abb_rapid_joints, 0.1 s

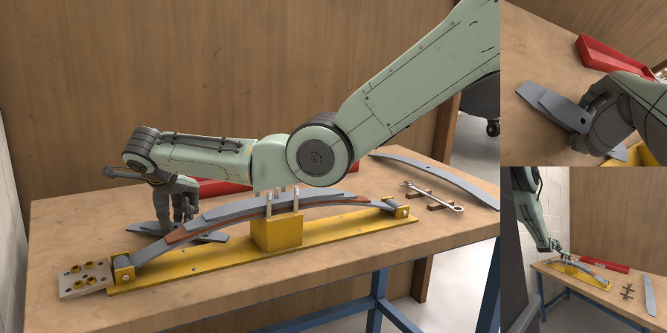R joints -11 39 49 -37 -86 84, 744 4 21, -4 -2 -100, 32 -95 0, 44, tips 19 24 148, 31 87 151, 8 87 150, -14 51 68. Torso joints 734. Base. Camera 85 653 516, 53 -77 -35, -82 -57 0
MoveAbsJ [-10.9,39.3,49.1,-37.2,-86.0,83.6], vmax, fine, tool0;
g_MoveTo 44.3;
Set_thumb [19.2,23.5,148.3];
Set_index [30.8,87.0,150.5];
Set_middle [7.9,87.0,150.3];
Set_ring [-13.5,51.5,67.6];
Set_torso [734.5];
Set_base [0.0,0.0,0.0];

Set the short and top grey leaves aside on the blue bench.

g_MoveTo 57.0;
Set_thumb [19.2,15.5,148.3];
Set_index [30.8,95.0,149.5];
Set_middle [7.9,94.0,149.3];
Set_ring [-13.5,49.4,73.6];
Set_base [0.1,0.0,0.0];
